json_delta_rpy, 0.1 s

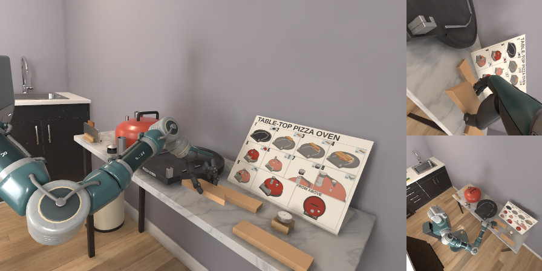R 654 -196 937, 26 -48 -84, 88 48 0, 50, tips 16 15 124, 24 80 125, 7 80 125, -10 41 57, -22 41 51. Base. Camera 342 -794 1284, 41 87 -26, 91 -40 9

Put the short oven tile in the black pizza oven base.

{"arm": {"position": {"x": -0.5, "y": -0.7, "z": 0.2}, "grip": 0.37, "thumb": {"thumb_x": 0.0, "thumb_y": 1.1, "thumb_z": -0.1}}}
